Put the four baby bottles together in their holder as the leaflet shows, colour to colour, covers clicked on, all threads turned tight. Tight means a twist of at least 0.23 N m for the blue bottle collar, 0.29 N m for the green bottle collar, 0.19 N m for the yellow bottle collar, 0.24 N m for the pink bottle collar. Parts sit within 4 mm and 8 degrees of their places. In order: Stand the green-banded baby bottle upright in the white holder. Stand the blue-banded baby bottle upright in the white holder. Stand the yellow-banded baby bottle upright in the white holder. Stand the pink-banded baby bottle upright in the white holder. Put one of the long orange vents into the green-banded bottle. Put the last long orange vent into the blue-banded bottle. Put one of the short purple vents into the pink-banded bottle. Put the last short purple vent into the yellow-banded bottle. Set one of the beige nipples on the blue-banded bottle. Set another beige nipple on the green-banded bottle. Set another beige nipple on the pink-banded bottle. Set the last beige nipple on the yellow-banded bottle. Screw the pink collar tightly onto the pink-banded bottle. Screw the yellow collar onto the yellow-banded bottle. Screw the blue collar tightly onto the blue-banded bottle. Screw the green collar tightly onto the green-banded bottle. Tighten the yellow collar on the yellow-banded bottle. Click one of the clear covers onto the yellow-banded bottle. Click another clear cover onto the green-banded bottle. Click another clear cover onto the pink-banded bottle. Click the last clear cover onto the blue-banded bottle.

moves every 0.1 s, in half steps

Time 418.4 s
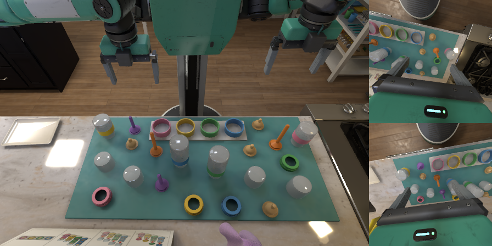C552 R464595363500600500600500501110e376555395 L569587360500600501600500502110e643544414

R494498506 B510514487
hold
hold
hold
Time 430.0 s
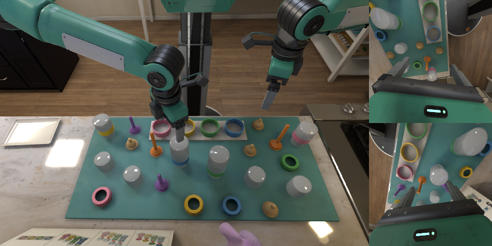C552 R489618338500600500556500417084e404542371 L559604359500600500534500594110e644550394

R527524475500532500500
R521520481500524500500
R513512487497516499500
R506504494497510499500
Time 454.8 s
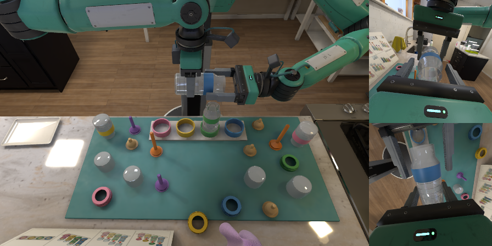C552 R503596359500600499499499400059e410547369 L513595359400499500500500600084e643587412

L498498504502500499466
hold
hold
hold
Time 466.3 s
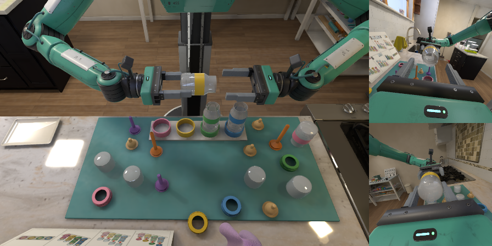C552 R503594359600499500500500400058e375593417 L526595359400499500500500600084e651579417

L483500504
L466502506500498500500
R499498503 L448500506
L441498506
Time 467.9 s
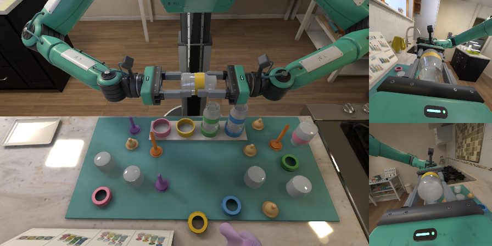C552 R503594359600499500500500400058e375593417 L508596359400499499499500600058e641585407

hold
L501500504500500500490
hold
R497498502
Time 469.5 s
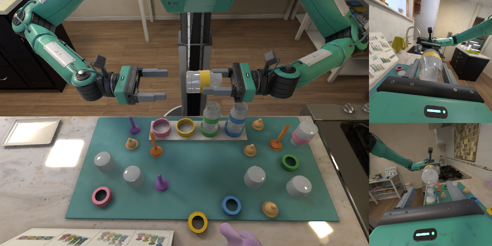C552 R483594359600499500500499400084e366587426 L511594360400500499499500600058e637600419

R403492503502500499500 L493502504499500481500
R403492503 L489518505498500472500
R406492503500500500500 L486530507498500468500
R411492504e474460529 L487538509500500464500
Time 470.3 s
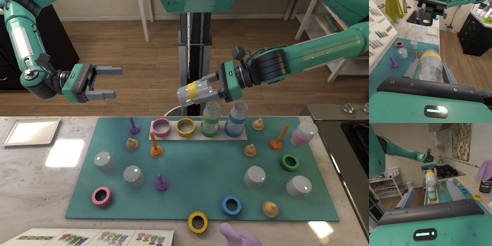C552 R452591359600499500500499400084e355573440 L506608362411546499499500600058e640577399

L491540508499500462500
L491538508499500462500
L493538507499500462500
L493538507499500462500
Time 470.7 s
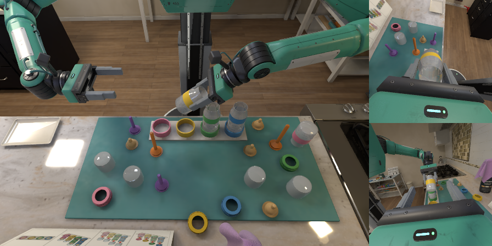C552 R453591359600499500500500400084e355573440 L503615363425566500500500600058e633570389

L493538507499500462500
L493536507498500465500e447480456
L494536509498500465500
L494536509499500462500
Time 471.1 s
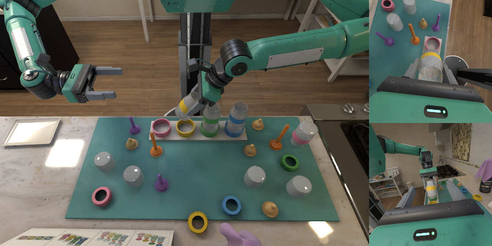C552 R453591359600499500500500400084e355573440 L501625364449586500500500600058e622566379

L494536509499500462500
L496534508499500462500
L496532508500500464500
L496532508498500465500
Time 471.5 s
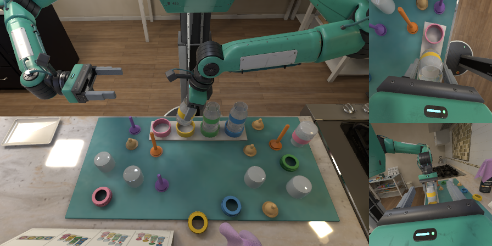C552 R452591359600499500500500400084e355573440 L499633365474597500500500600058e606563371

L497530507498500465500
L497528507498500465500
L497522507498500472500
L497516507499500481500
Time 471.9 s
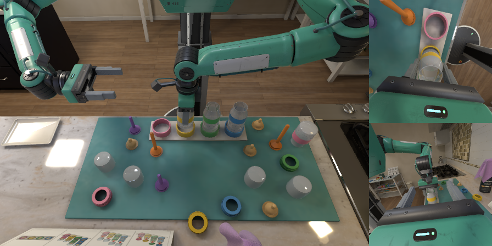C552 R452592359600499500500500400084e355573440 L498639366497600500500500600058e591562366

L501508504499500488500
hold
hold
hold
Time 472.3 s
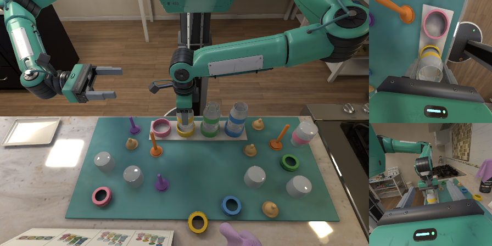C552 R453591359600499500500500400084e355573440 L498640366500600500500500600058e588562366

hold
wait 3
R505498504 L504498502
hold
R504498502 L504500502
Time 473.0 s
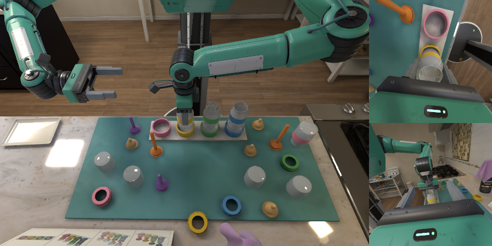C552 R453591359600499500500500400084e355573440 L498640366500600500500500600058e588562366

hold
hold
L503516501499500503500
L503534501
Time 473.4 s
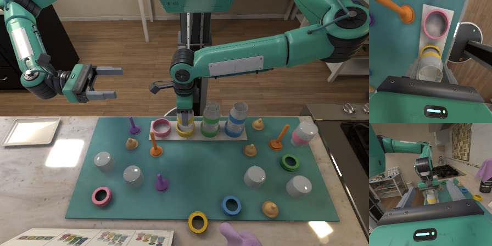C552 R453591359600499500500500400084e355573440 L498641366499600500500500600058e588563366

L504536502
L504532502501500502500
L503524501
L502518503
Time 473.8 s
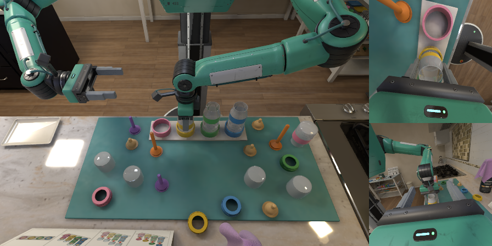C552 R453592359600499500500500400084e355573440 L499648366498600501500499600058e588567367

hold
L502504503500500500518
hold
hold
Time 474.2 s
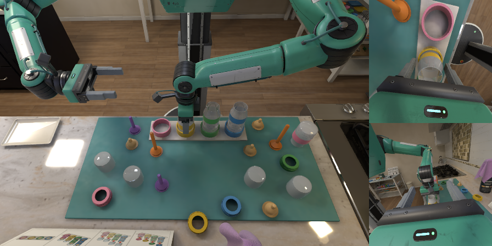C552 R453592359600499500500500400084e355573440 L499650366498600501500499600076e588568367

hold
L503494501
L503478501
L504456502
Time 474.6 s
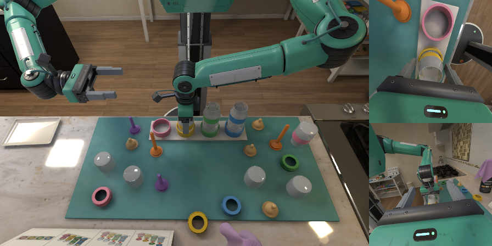C552 R453591359600499500500500400084e355573440 L499648366498600501500499600076e588567367

L502430503
L507412503e507446488
L519404499
L537406497
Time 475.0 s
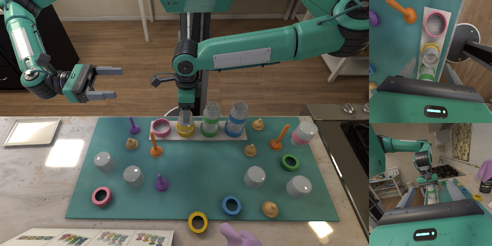C552 R453591359600499500500499400084e355573440 L500631366498600500500500600076e592556365

L560424496
L583444490499500498508
L595472487
L602492487502500499500
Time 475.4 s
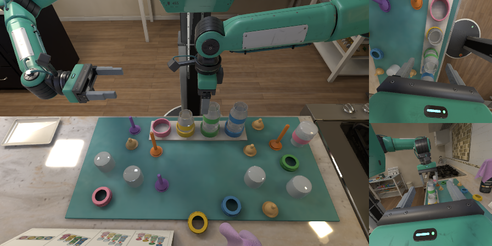C552 R453591359600499500500500400084e355573440 L516619364498600500500500600084e608548369

L603506489
L602512487
L602514487
L602512487e581492552
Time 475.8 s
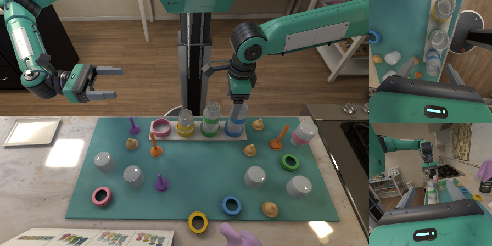C552 R453591359600499500500500400084e355573440 L538621361499600500500500600084e628548379

L605512487e580490557
L604512486e573490559
L602512487
L602514487
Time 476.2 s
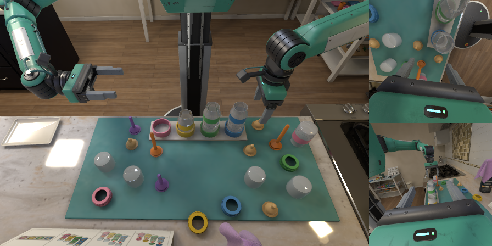C552 R453591359600499500500500400084e355573440 L560624359499600500500500600084e644546393

L602514487
L602512487
L602512487
L600512488
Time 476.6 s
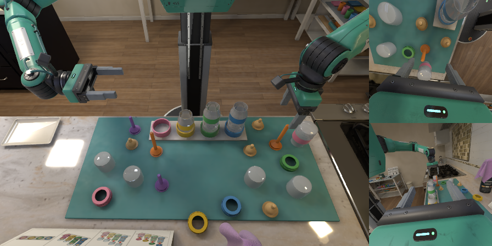C552 R453591359600499500500500400084e355573440 L583627356499600500500500600084e655546408

L595518487e530496548
L586524488e524494539
L559528491
L532528498
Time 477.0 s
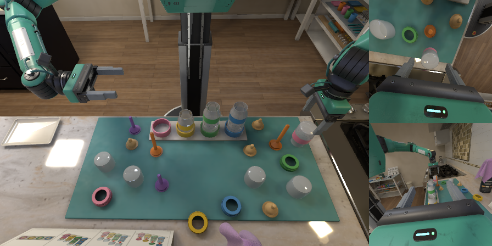C552 R453591359600499500500500400084e355573440 L601632354499600500500500600084e661545417

L512518499
hold
L499498503
hold
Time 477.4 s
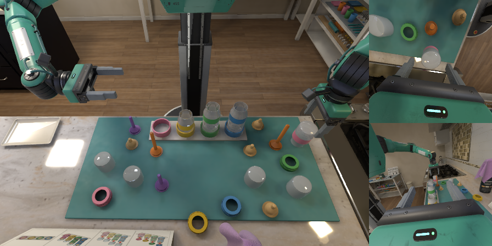C552 R453591359600499500500500400084e355573440 L602635354499600500500500600084e661546418

hold
hold
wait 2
L498498501
hold
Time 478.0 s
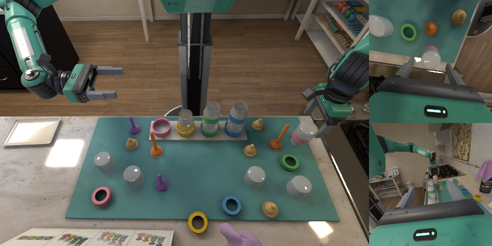C552 R453591359600499500500500400084e355573440 L602634354499600500500500600084e661546417

hold
hold
R518498502 L499516503
R539500500 L499534503500498500500
R563502501 L501542504
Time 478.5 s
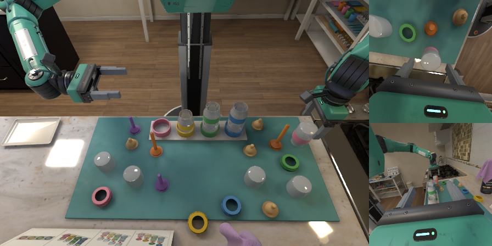C552 R457592359600499500500499400084e356575439 L602638354499600500499500600084e660547416

R579502500 L502542503
R591502499e528536459 L499532503
R595502501e532534454 L499520503500500500466
R591502499e535534455 L501508502
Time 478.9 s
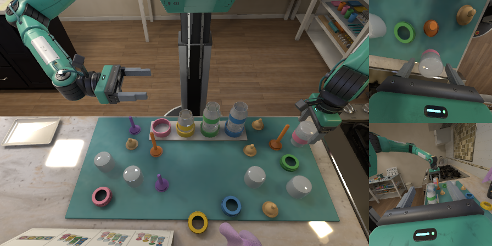C552 R476592358600499500500500400084e362583431 L602645354499600501499499600072e659550415

R585502501e536534457
R563502501500502500500e528524467
R542502501
R521500503
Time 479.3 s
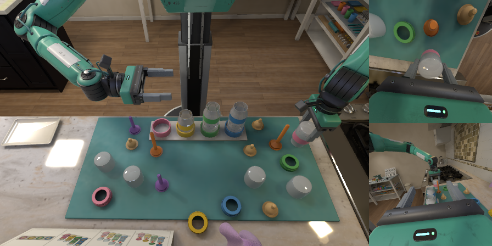C552 R490593358600499499499500400084e368588424 L602646354499600501499499600058e659550415

L499496503500500500490
L499478503
L498454501
L498428501
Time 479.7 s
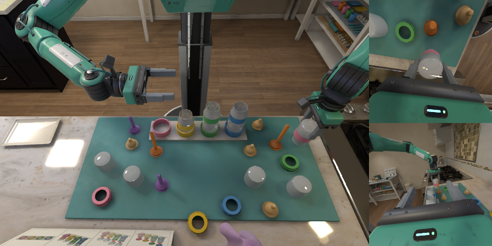C552 R491593359600499499499500400084e368588424 L602641354499600501499499600058e660548416

L498406504
L491396504499500506500
L476398504501500512500
L454412507502500521500e504478507
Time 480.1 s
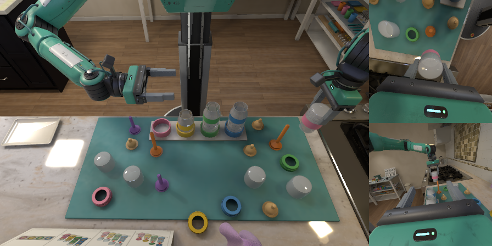C552 R491593359600499499499500400084e368588424 L600620354495600500499500600058e663543421

L433432509501500531500e500486500
L425452507500500536500e500496500
L426468509501500538500e500504500
L425474510502500539500e498508497
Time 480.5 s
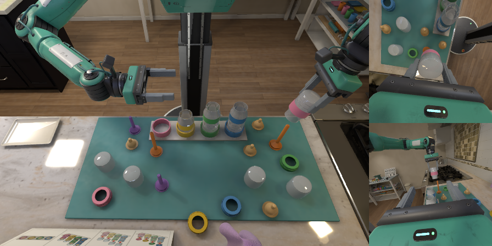C552 R491593359600499499499500400084e368589423 L585609355471596500499500600058e663541422

L425478510500500539500e497510495
L425480510500500539500e496512493
L423478508500500539500
L423476508501500538500
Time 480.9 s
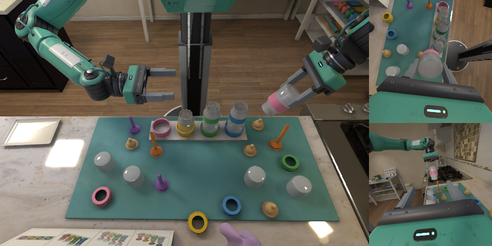C552 R491593359600499499499500400084e368588423 L569604356445584500499500600058e663543421

L426476509501500538500
L426476509500500539500
L426476509500500539500
L427476510501500538500
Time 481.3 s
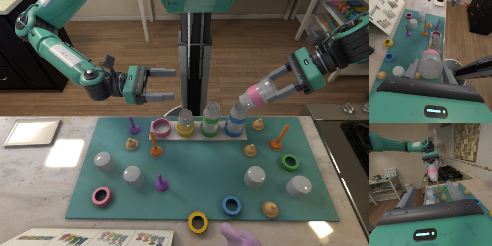C552 R491593359600499499499500400084e368589424 L553599357424565499499500600058e661548419

L427474510501500538500e488528482
L429474509501500538500
L429474509501498538500
L429472509501498538500
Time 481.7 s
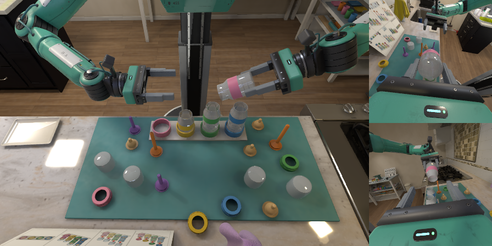C552 R491593359600499499499500400084e368588424 L537594358409542499499500600058e658556415

L432472510500500539500
L432474510500500539500
L433478509501500538500
L440494507502500535500
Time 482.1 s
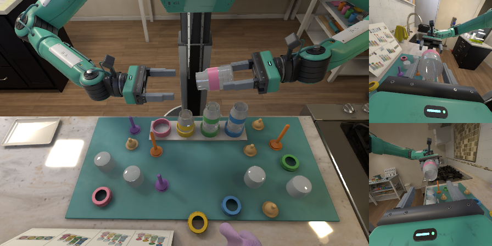C552 R491593359600499499499500400084e368588424 L524589359402518499499500600058e652571411

L448512506501500531500e457586497
L467528505499498520500
L483532504499498510500
L496522505
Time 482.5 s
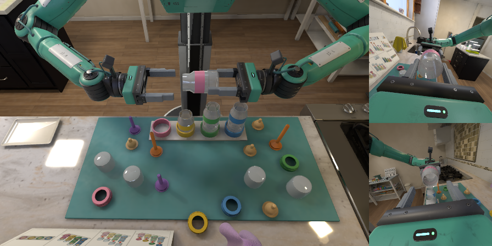C552 R491593359600499499499500400084e368589423 L514594359400499499499500600058e644586412

hold
hold
L499500503
hold
L499498503
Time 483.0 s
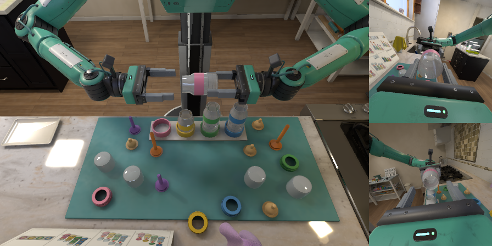C552 R491593359600499499499500400084e368589424 L514595359400499499499500600058e644586412

hold
hold
R517498500
R536498500
R550498500499498503500
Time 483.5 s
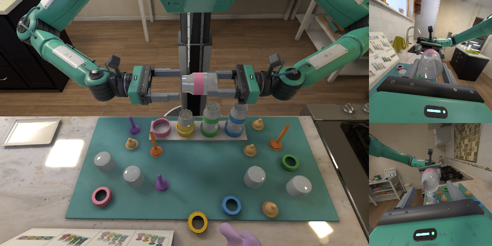C552 R495593358600499499499500400084e370590421 L514595359400499499499500600058e644586412

R558498500
R554498502
R545500503
R533498502
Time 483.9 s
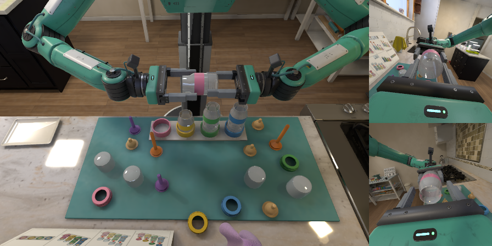C552 R507593358600500500500500400084e376592415 L514595359400499499499500600058e644586412

R520498501
R508498502
hold
hold
R499500503500500500466
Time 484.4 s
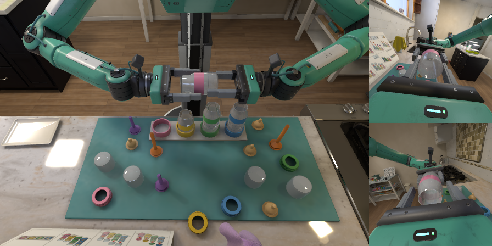C552 R509593358600500500500500400084e378593413 L514595359400499499499500600058e644586412

hold
hold
hold
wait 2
L499498503500500500526
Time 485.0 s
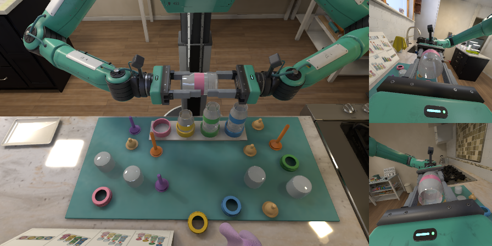C552 R509593358600500500500500400059e378593413 L514595359400499499499500600058e644586412

hold
hold
hold
L504498502
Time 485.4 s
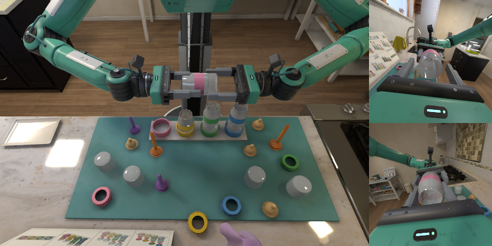C552 R509593358600500500500500400059e378593413 L514595359400499499499500600084e644586412

L523498502
R498498504 L544500501
R489502505499500506500 L568506500500500493500
R477506506501500512500 L583512497499500484500
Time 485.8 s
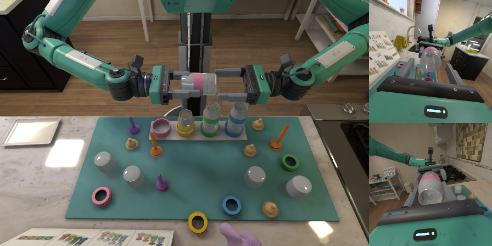C552 R508594358600502500500499400059e377592413 L523596359400502499499499600084e649583417

R470512506500500522500 L574520496498502472500
R471518507501500531500e467424479 L556528494498502465500
R471522507502500535500 L545528492499500462500
R474524508501500538500 L540530492499500460460
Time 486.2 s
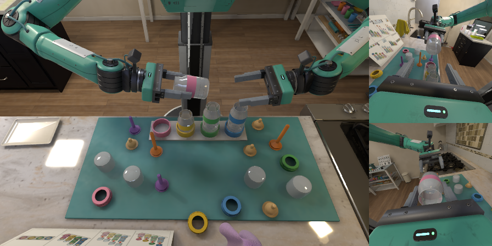C552 R502598359598522500500500400059e370578410 L537601358403525499499500600084e657570420

R477524508501500538500 L542530494499500460460
R477522508501500538500 L543528495498500461466
R477522508501500538500 L543528495498500461500
R477522508501498538500 L542528494499500460500
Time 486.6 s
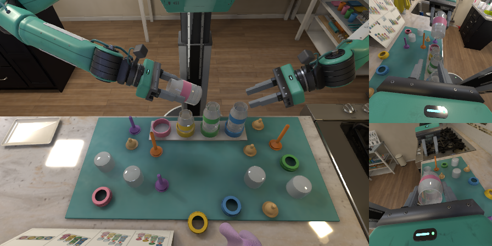C552 R498603360590545500500500400059e367562405 L545607356413548499499500600040e659559418

R475520510501498538500e506440469 L543528493499500460500e502460484
R475520510500500536500e510446472 L543526493499500462500
R474522508500500536500e514452471 L544524494499502462500
R475522510501500538500e516460470 L544526494499502460500
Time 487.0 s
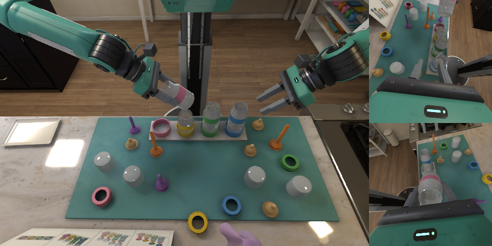C552 R492608362572570500500500400059e369550399 L556614355432574499499500600040e659552416

R474522508501500538500 L544526494499500460500
R474522508501500538500 L544524494498500461500
R474524508501500538500 L546522493498500461500
R472526509500500536500 L546522493499500462500
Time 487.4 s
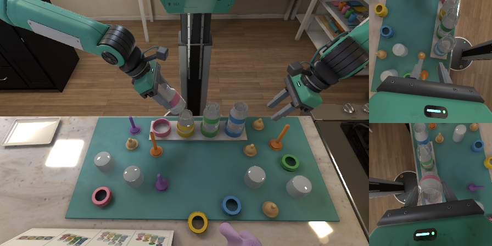C552 R486614363549587500500500400059e373544393 L566620353457590499499500600040e658549412

R472530509500500536500 L546522493500500461500
R472532509501500538500 L547522495499500460500
R472536509501500538500 L544520494499500462500
R472542509500500536500 L542518494498500465500
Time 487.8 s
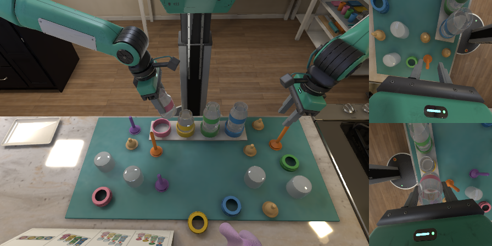C552 R480621364524597500499500400059e380541386 L576625352484599500499500600040e655547407

R474554508499500534500e546500462 L534512497500500471500e483492475
R474564508501500531500e548510463 L523508499500500478500e485488478
R483558507502500521500 L512504499e492494488
R492546506499500510500
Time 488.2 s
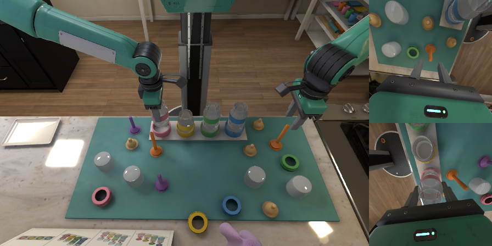C552 R476634365503600500499500400059e389543379 L582627351499600500499500600040e653545404

R496522505
R498506504
R499498503500500500500
hold
